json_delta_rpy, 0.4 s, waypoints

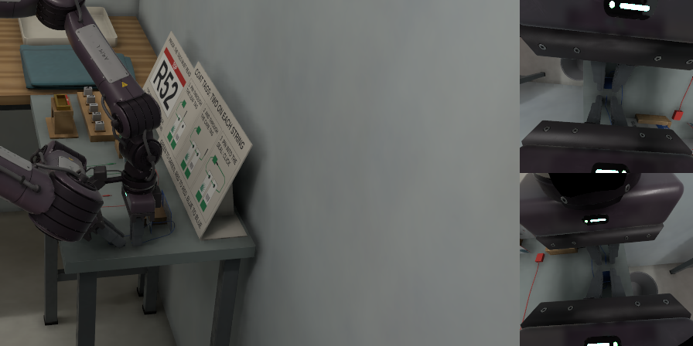R 471 33 17, 71 0 -71, 0 -100 0, 13. L 509 33 17, 1 -1 -100, -1 100 -1, 15. Base. Camera 195 -1424 1050, 31 81 -50, 95 -29 12

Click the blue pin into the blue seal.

{"right": {"position": {"x": 0.3, "y": -0.4, "z": -0.8}, "grip": 0.00}, "left": {"position": {"x": 14.8, "y": 1.1, "z": -0.5}}, "base": {"forward": -0.1, "left": 0.0, "turn_left": 0.0}}
